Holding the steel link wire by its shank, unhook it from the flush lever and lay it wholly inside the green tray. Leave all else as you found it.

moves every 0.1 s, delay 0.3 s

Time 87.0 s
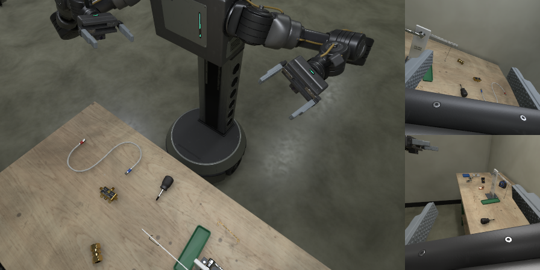C556 R432626421564507423427472437110e354663504 L544625362420507440441471575110e634654445

hold
L495504495
L487510486502501500500
L478518476503502500500
L471524468504502500500
L465528463504502499500
L462530460504501497489e489488444
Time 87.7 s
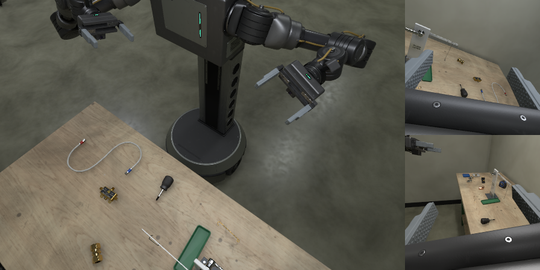C556 R432626422564507423427472437110e354663504 L540629356420508441442470575110e634653437

L460531460504500495500e486483442
L459531461504500493478e481477441
L457531462503499491500
L457529462503498490488
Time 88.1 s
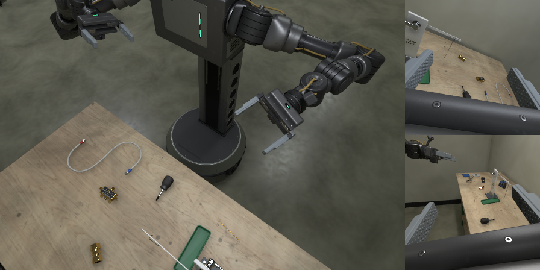C556 R432626421564507423427472437110e354663504 L526640342419513443443467575106e631650421

L457530463503497489500
L455529463503497487489
L454529464503496485500
L454528465503495483491e436466446
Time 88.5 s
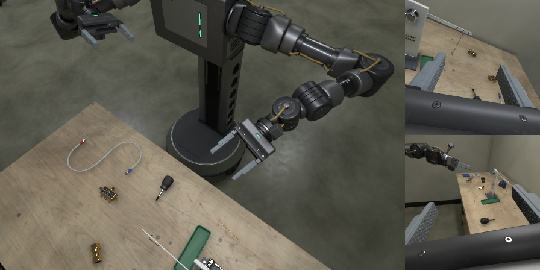C556 R432626421564507423427472437110e354663504 L508653326422526444438471573076e621638396

L456526468502494482500e433467454
L460521471501493482494
L466518477502494484500
L472514482501495486500
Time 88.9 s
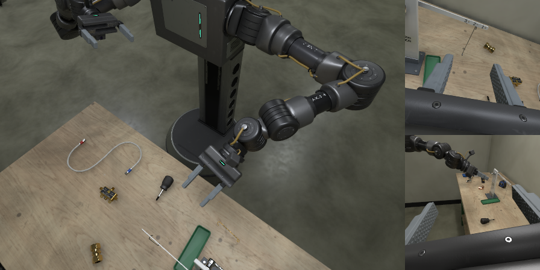C556 R432626421564507423427472437110e354663504 L489665311433545441429483568056e599624372

L483508489501496491500
L493503495
L499500499500499499500
hold
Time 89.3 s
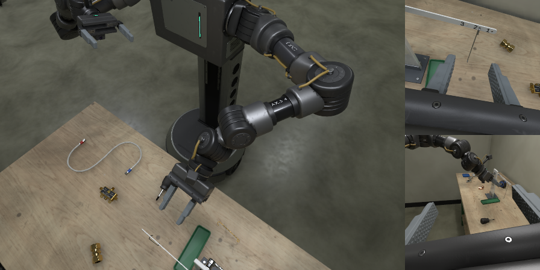C556 R432626421564507423427472437110e354663504 L475672302449559437422499563050e573615359

L500500501500500500493
L499506499499500501500
L498514496498500501481
L496523493497500502500
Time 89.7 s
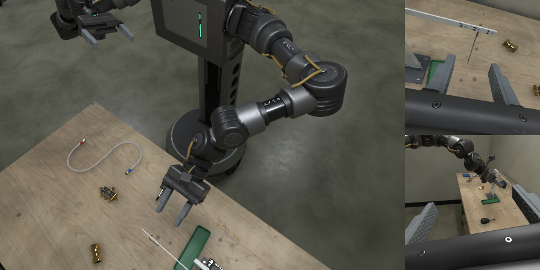C556 R432626421564507423427472437110e354663504 L475673301451560437421500561049e568613358

L492528489495500504494
L489530486495500504500
L487527484495501504500
L487522484496501503500e484516495
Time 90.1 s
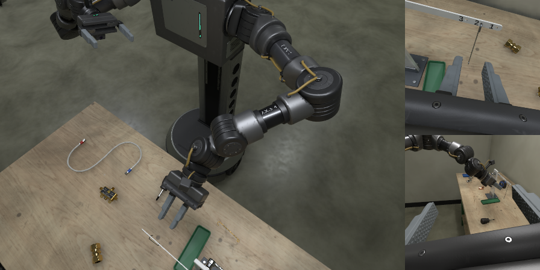C556 R432626421564507423427472437110e354663504 L472681298449555434421500561024e567620357

L488517485e481510495
L490512488
L492509491
L495505495
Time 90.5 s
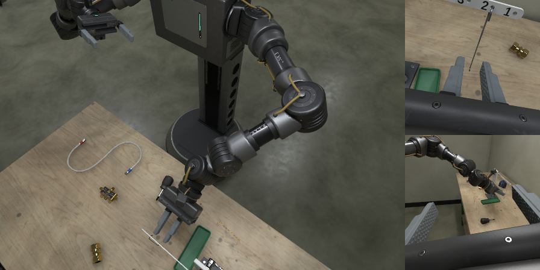C556 R432626421564507423427472437110e354663504 L467691291446550432421500562024e560627355

hold
hold
L500499500500500500476
hold
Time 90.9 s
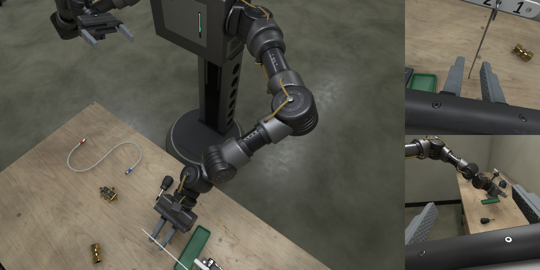C556 R432626421564507423427472437110e354663504 L465694289446550432422500562024e556628354

L500500500
hold
hold
L502500502502500498500
L504500505506500496500
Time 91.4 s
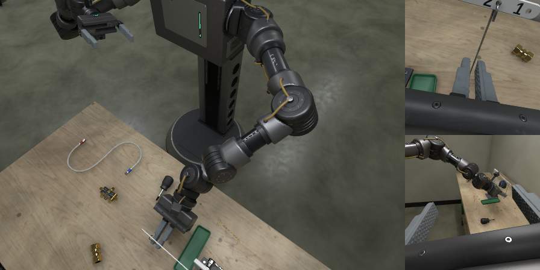C556 R432626421564507423427472437110e354663504 L465694289446550432422500562001e556628354

L506499508510500493500
L507499510513500490500
L508498511515500488500
L509497511516500487500
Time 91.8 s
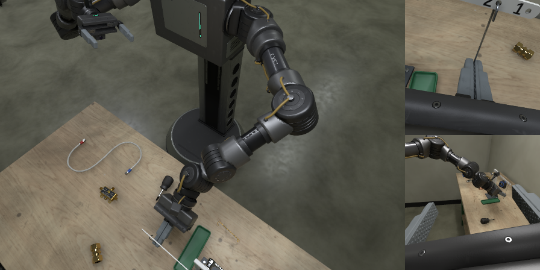C556 R432626421564507423427472437110e354663504 L466693290448556435422500562001e556625354

L509496511515500487500
L509495510515500488500
L508494510516500488500
L508493510516500487500
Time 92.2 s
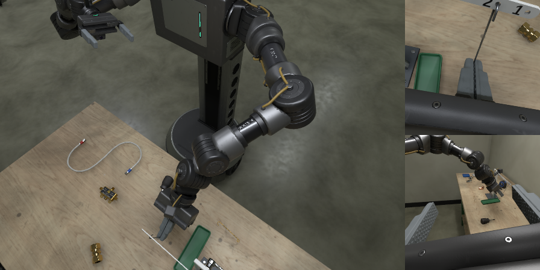C556 R432626421564507423427472437110e354663504 L469692295460576449422500562001e550617354

L507492510515500487500
L507491509515499487500
L506491508514499488500
L505492507513500490500
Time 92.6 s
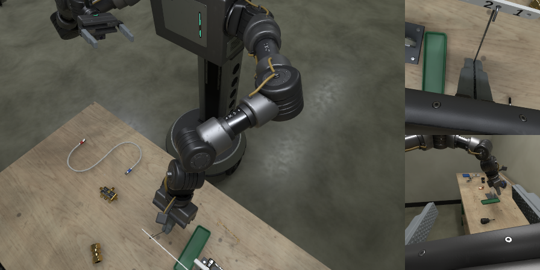C556 R432626421564507423427472437110e354663504 L473690298473590466422500562001e541612355

L503494504509500494500
L500496500
L499498497
L497498496
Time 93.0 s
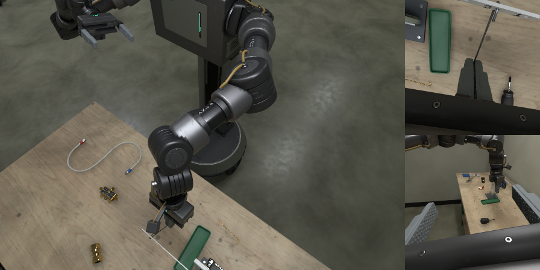C556 R432626421564507423427472437110e354663504 L475686302490599487421500562001e521608358

L496497495
L496497495
L497498496
L499499498
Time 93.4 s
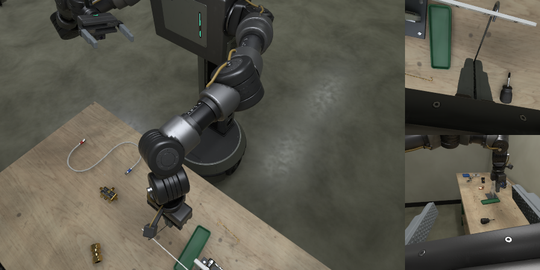C556 R432626421564507423427472437110e354663504 L474685301491599489421500562001e517609359

hold
hold
L499501501
L497506503500498500500
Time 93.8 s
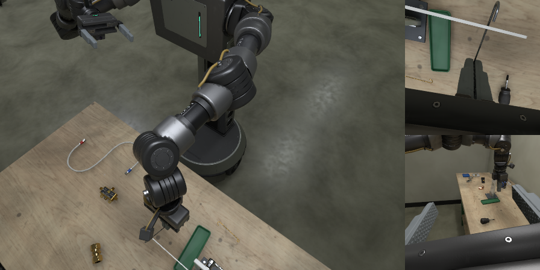C556 R432626421564507423427472437110e354663504 L473684300491599489421500562001e514609360

L495511505501495500500
L496513507503487500500
L496511508504479500500
L497509509505473501500
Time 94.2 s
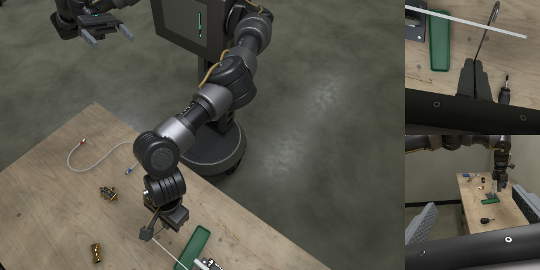C556 R432626421564507423427472437110e354663504 L473686300491599489420500560001e514611359

L498509511506470502500
L499508511506469503500
L500508511506469504500e511503496
L501506510505468504500e517499495
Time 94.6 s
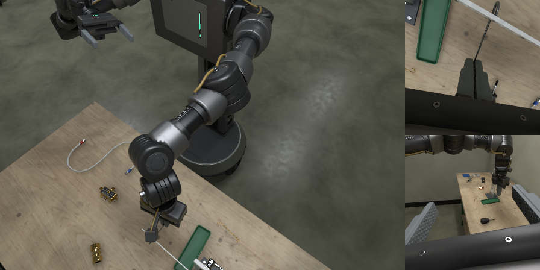C556 R432626421564507423427472437110e354663504 L471690303493599492407497537001e512614360

L502505508505468505500e523499494
L502503507504468506500e526502493
L503503505503469506500e528505493
L504503502503468506500e527507494
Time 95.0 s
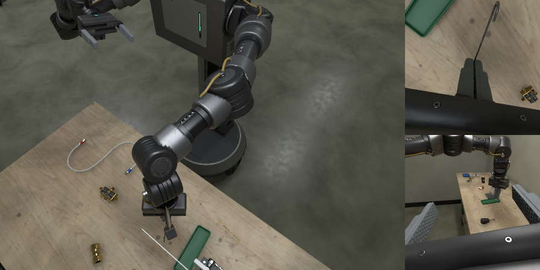C556 R432626421564507423427472437110e354663504 L471694308491600497401491491001e516616358

L504503500502468507500e527507495
L505503497501469507500e526510495
L505502495501468507500e524511496
L506502492500468507500e522510497
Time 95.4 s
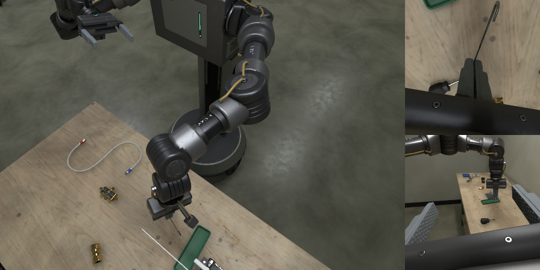C556 R432626421564507423427472437110e354663504 L472695310484599496417484447001e527617355

L507503490499468507500e519510498
L507502488497469506500e517508499
L508503486497469506500e512509499
L508502484496468506500e507507499
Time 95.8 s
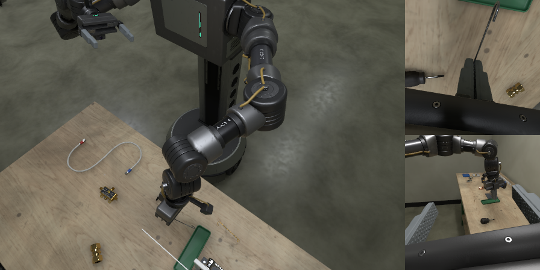C556 R432626421564507423427472437110e354663504 L475696307478596486457477413001e539622353

L509504482496468505500
L509505481495469505500
L509505480494468504500
L509506480494468503500
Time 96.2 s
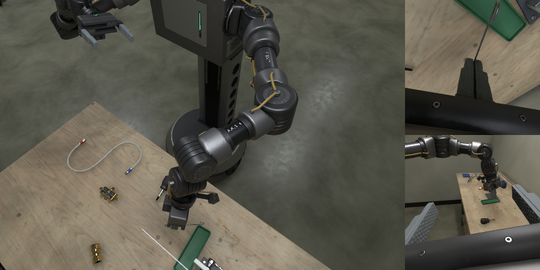C556 R432626421564507423427472437110e354663504 L478698301480594471502471404001e543626353

L509507480494469502500
L509509482493470501500
L508509483493470501500
L507510485494475500500
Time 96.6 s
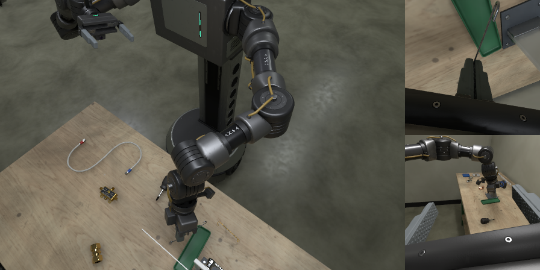C556 R432626421564507423427472437110e354663504 L481699293489590458542466416001e540628353

L506511488496481500500
L504514491497490500500
L503516493499496500500
L502510496
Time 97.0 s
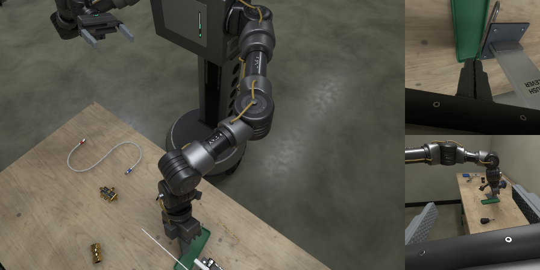C556 R432626421564507423427472437110e354663504 L485704286507586450572461443001e529632354

L501504498
L500500500
hold
hold
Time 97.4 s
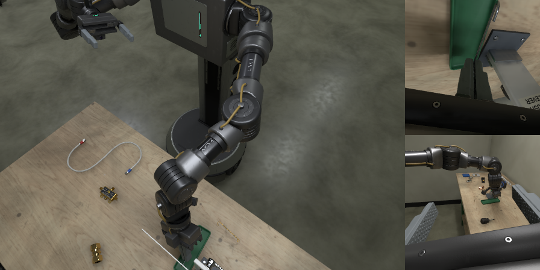C556 R432626421564507423427472437110e354663504 L486709283512585449577460451001e524636355

hold
L500504500
L500509500
L500510500
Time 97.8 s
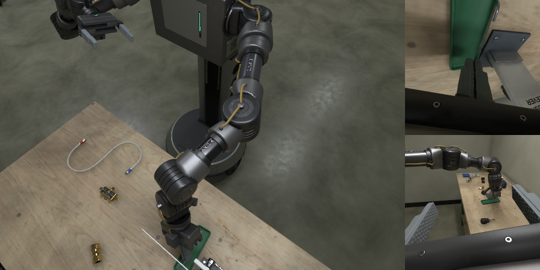C556 R432626421564507423427472437110e354663504 L486709283512585449577460451001e524636355

L500508500499500500500
L500507500
L500505500500500500511
L500502500
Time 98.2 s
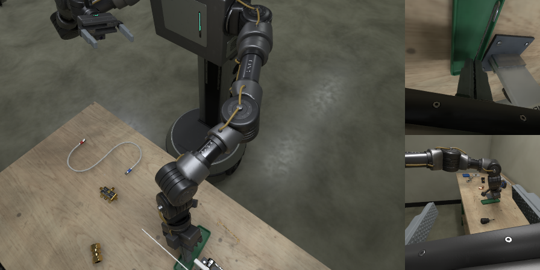C556 R432626421564507423427472437110e354663504 L486713283512585449577459451001e523638355

hold
hold
L500498501
L500491502
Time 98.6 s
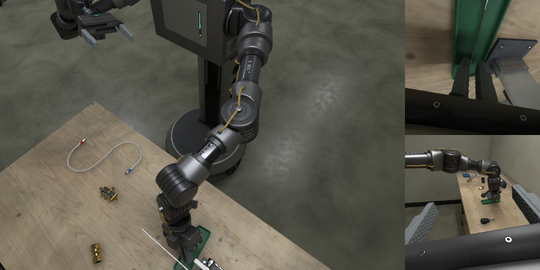C556 R432626421564507423427472437110e354663504 L486714283512585449577459451012e523639355

L499482504500500500535
L498473508e504480498
L497467513500500500540e507477498
L496465518500500499540e506476499
